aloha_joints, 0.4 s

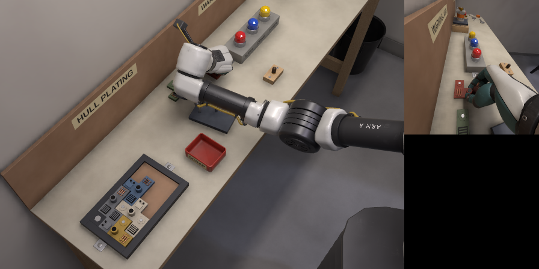R joints 45 23 46 -28 -93 130, 513 -595 25, 29 -34 -90, -75 -66 0, 4, tips 15 33 124, 16 58 125, 7 44 66, -9 41 58, -21 40 52. Torso joints 359. Base. Camera 368 270 945, 11 -56 -82, -98 -18 0
[0.789, 0.409, 0.805, -0.485, -1.623, 2.265, 0.04, 0.015, 0.033, 0.124, 0.016, 0.058, 0.125, 0.007, 0.044, 0.066, -0.009, 0.041, 0.058, -0.021, 0.040, 0.052, 0.359, 0.000, 0.000, 0.000]

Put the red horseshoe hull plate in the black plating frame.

[0.779, 0.417, 0.868, -0.478, -1.658, 2.224, 0.00, 0.016, 0.041, 0.121, 0.018, 0.050, 0.122, 0.007, 0.045, 0.063, -0.010, 0.043, 0.056, -0.021, 0.042, 0.051, 0.359, 0.000, 0.000, 0.000]
